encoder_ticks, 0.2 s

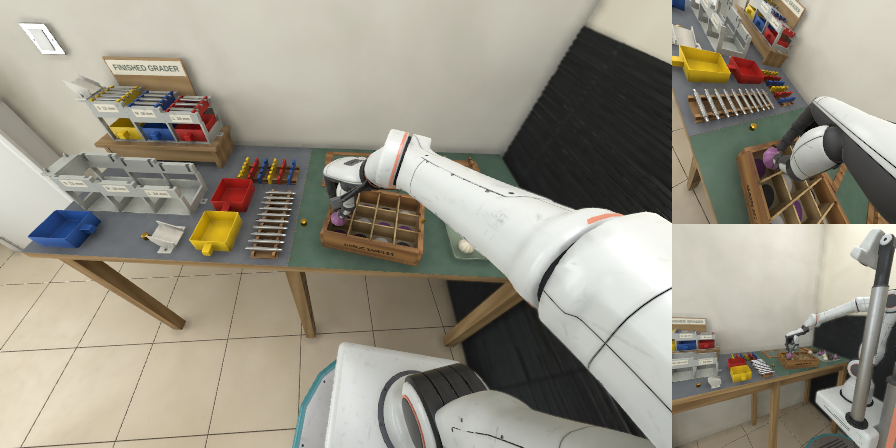R joints -21 -19 130 16 35 -45, 464 232 129, 7 6 -100, 76 64 9, 0, tips 22 52 176, 23 78 178, 9 64 89, -15 61 79, -31 59 72. Torso joints 373. Base. Camera 16 169 614, 63 10 -77, 16 -99 0
1807,1833,3531,2231,2448,1533,0,22,52,176,23,78,178,9,64,89,-15,61,79,-31,59,72,373,0,0,2048

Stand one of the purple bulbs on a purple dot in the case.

1808,1838,3545,2253,2427,1520,0,25,63,172,25,68,174,9,64,89,-15,61,79,-30,59,73,373,0,0,2048
